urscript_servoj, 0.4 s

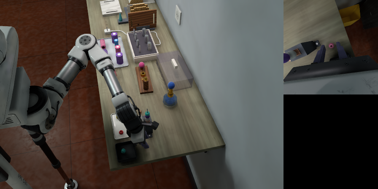R joints -57 102 92 137 101 73 -71, 634 -75 47, 31 -5 -95, -19 -98 -1, 36. Torso joints 565. Camera 521 -637 1020, 12 64 -76, 98 -21 -3
servoj([-1.0012, 1.7868, 1.6131, 2.3854, 1.7624, 1.2791, -1.2475])
rq_move(171)
set_torso([0.565])

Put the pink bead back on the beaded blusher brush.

servoj([-0.9968, 1.7714, 1.6468, 2.3862, 1.7995, 1.2694, -1.2577])
